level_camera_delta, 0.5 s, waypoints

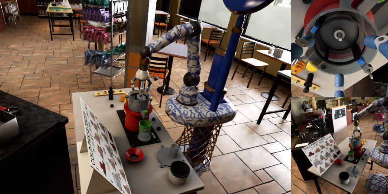R 22 601 1128, -5 100 -2, -84 -5 -53, 86, tips 0 -51 147, 44 25 147, -44 25 147. Base. Camera 878, 4 50 87, 100 -9 0

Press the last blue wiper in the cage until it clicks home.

R502500502498519502501t500499500i500500500m500500500 B500500500
